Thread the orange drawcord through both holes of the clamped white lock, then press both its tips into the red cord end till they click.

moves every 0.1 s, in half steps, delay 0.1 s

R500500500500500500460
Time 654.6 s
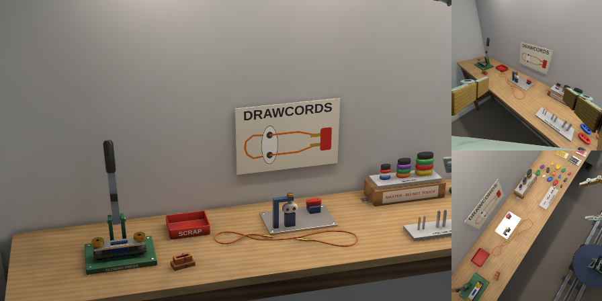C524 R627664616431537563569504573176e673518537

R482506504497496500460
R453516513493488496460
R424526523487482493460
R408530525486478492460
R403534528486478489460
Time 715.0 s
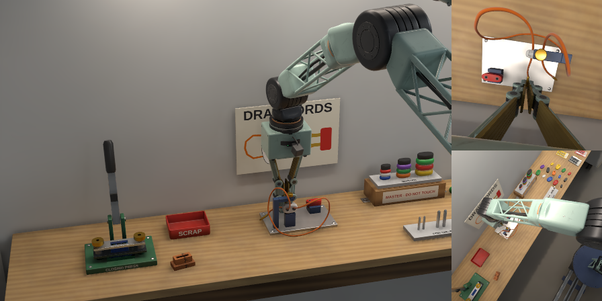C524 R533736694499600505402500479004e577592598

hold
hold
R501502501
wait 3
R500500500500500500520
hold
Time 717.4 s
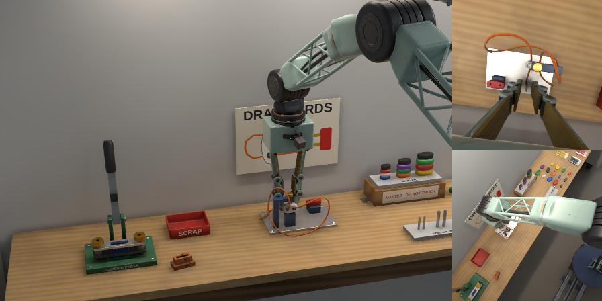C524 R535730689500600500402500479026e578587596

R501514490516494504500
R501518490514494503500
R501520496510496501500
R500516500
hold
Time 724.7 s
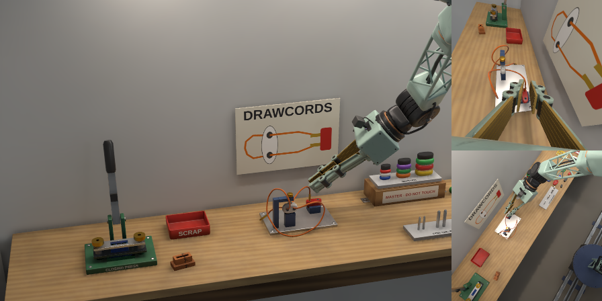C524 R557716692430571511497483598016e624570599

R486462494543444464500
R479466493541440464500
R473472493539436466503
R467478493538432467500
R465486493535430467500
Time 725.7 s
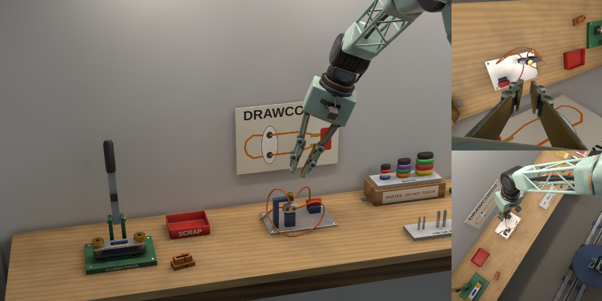C524 R540704688469595506405469500019e597563587

R448506491518422473500
R448512493515422473500
R450522493510422473507
R453538491507424473500
R463560492505436477500
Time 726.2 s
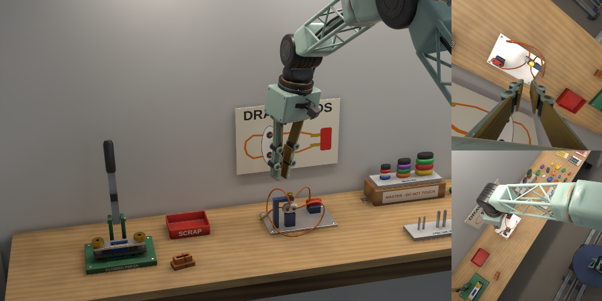C524 R527708686490599504428495431020e580573587

R477570489503456483500
R489570492501472487500
R491566494500480492500
R496546496500488494500
R500520497
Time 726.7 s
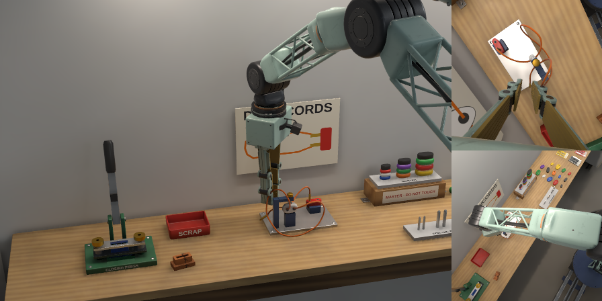C524 R522724684502600503455503411026e571584590

hold
hold
hold
hold
hold
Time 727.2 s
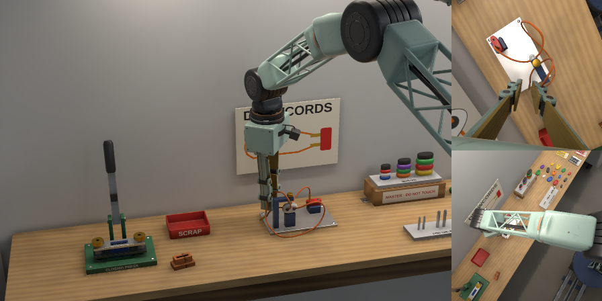C524 R522726683503600503456504410026e570585590

hold
R496520493494502497494
R493540487489506494500
R494550492490506496500
R499536496496502499500
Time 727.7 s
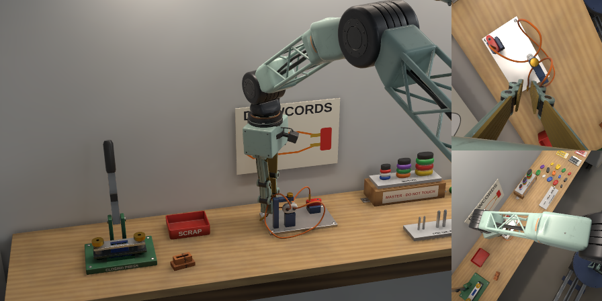C524 R521732682505600498454501411020e568592593

R501518499
hold
hold
R499498499500500500480
hold
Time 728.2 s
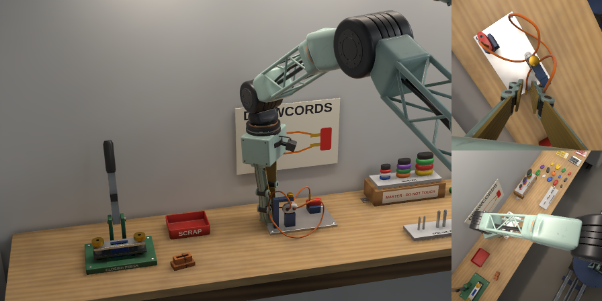C524 R521735682505600497454500411020e568594594

hold
hold
hold
hold
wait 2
R507484504500520508500
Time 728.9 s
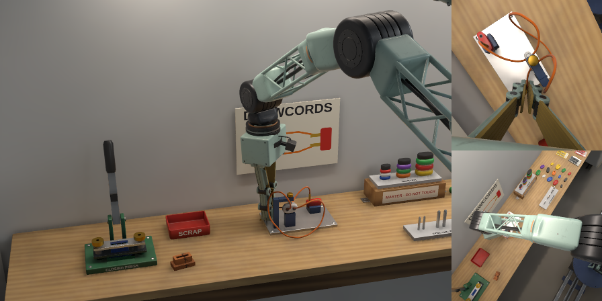C524 R521735682505600497454500411004e568594594

R517464508500540517500
R524446510496554524500
R527444510493562527500
R528446511488564527500
R531448511485566527500
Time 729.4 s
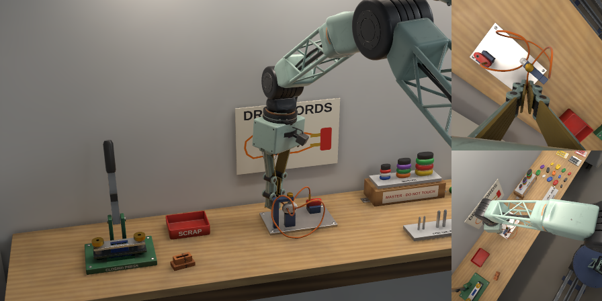C524 R526725683488599497422488439004e582581594

R535458512482566527500
R538466512479568524500
R540472514475568523500
R543476514472568523500
R544482515469566523500
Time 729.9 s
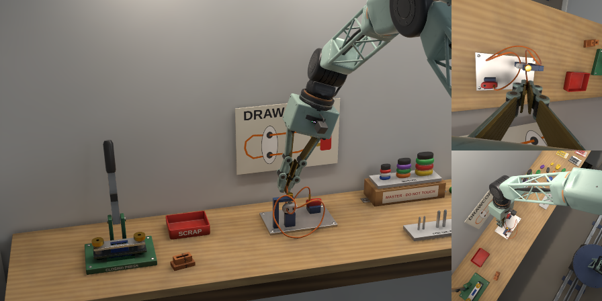C524 R535715687464593495407464499004e599574596

R545482514466566523500
R544486515462564522500
R544486515459562522500
R544488515456560522500
R543490514454558522500
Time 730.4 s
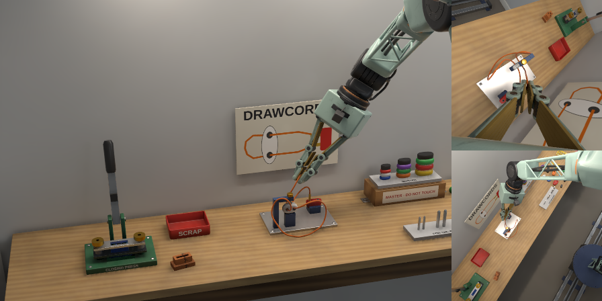C524 R547711691444582494434460564004e615575600

R543502514452556520500
R538516512451554519500
R530534512456544516500
R521544510465534513500
R511546508472526509500
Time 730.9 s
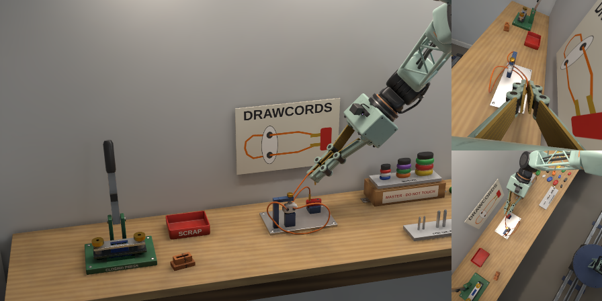C524 R557715694428569492478488597004e627585608

R507538504480520506500
R504522501490510502500
hold
hold
hold
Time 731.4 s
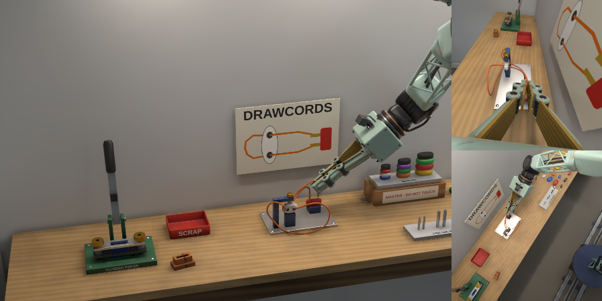C524 R558721695425565492490500600004e629590611

R500506500
R500512500
R500512500
R500510500
R501508501
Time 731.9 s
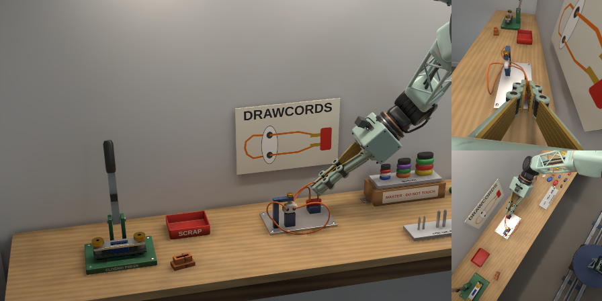C524 R558723695425566492490500599004e629591611

R501510501
hold
hold
hold
R501512501
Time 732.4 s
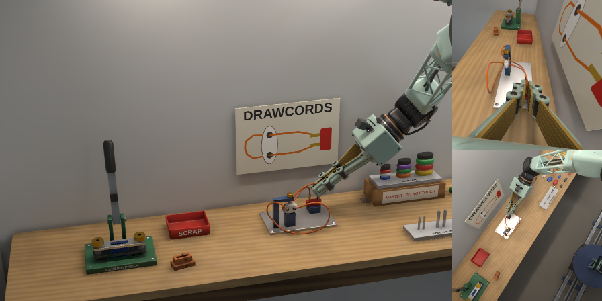C524 R558724695425565492490500599004e629592612

R501520501
R501524501
R501528501
R500526500
hold
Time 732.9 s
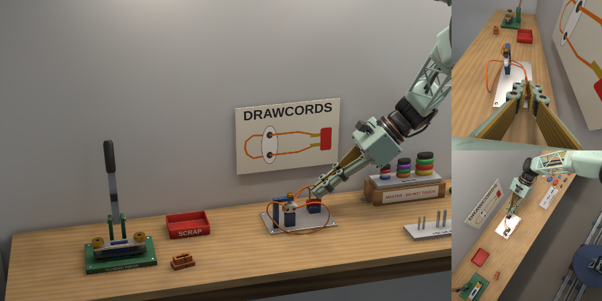C524 R558726695424565492490500599004e629594613

hold
R501510501
R500500500
hold
R501498501
